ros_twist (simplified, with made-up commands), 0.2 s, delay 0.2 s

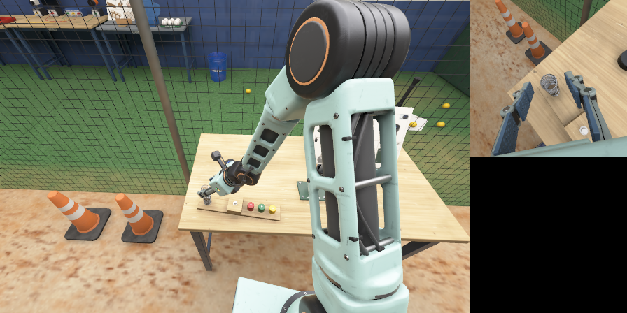R 393 341 144, 22 57 -79, 94 -35 1, 62. Base. Camera -2 151 777, 66 14 -74, 21 -98 0

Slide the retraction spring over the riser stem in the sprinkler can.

twist: {linear: {x: 0.003, y: 0.010, z: -0.009}, angular: {x: 0.00, y: 0.00, z: 0.00}}
gripper: {position: 0.062}
cmd_vel: {linear: {x: 0.000, y: 0.000}, angular: {z: 0.00}}
